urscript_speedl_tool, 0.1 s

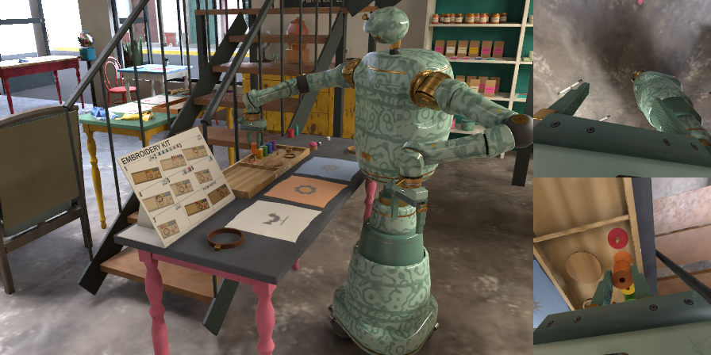R -66 593 2030, 0 100 1, -90 0 43, 31. L 418 629 1296, 0 100 0, -37 0 93, 110. Base. Camera 1520, -1 35 94, 100 2 0

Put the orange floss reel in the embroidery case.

speedl(in_tool([-0.003, 0.003, 0.019, 0.00, 0.00, 0.00]), a=5) # right
rq_move(188) # right
speedl(in_tool([0.000, 0.000, 0.000, 0.00, 0.00, 0.00]), a=5) # left
rq_move(0) # left
set_base([0.000, 0.000, 0.00])
